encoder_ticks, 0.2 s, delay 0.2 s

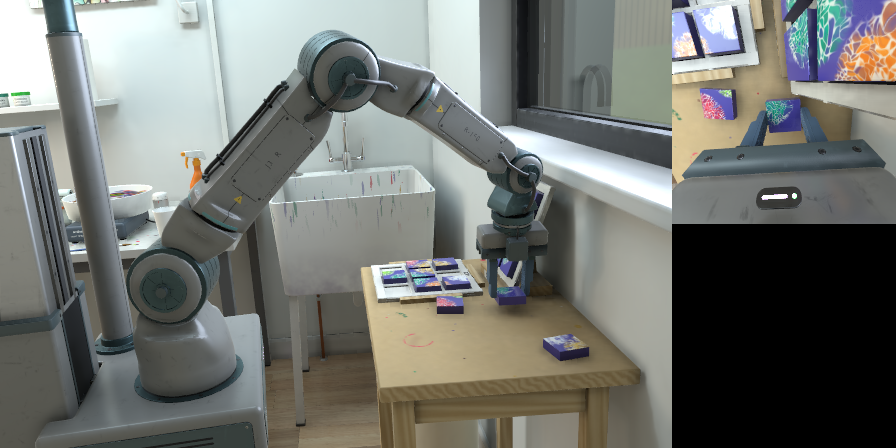R joints 9 38 21 91 -6 50 -70, 620 86 41, 2 15 -99, 99 -15 0, 47. Torso joints 434. Camera 201 -848 434, 12 96 -25, 99 -14 -8
2152,2483,2288,3085,1981,2619,1252,47,434

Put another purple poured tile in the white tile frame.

2057,2381,2224,3209,2027,2542,1548,42,434
